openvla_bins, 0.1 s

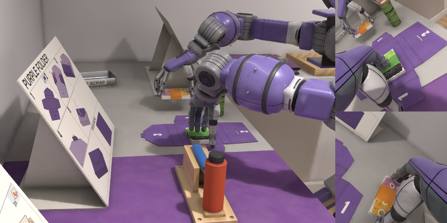R 25 -61 1374, -5 94 34, -99 -2 -10, 85, tips 16 -3 124, 21 98 126, 4 97 125, -13 97 121. L 100 61 1118, -2 95 30, 15 30 -94, 96, tips 15 12 123, 21 -106 124, 4 -106 125, -13 -107 122. Base. Camera 481, 3 -94 -35

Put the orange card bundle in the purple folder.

135 135 112 129 126 128 187 128 128 128 128 128 128 128 128 128 128 128 128 128 128 128 128 128 128 255 128 128 128 128 128 128 128 128 128 128 128 128 128 128 128
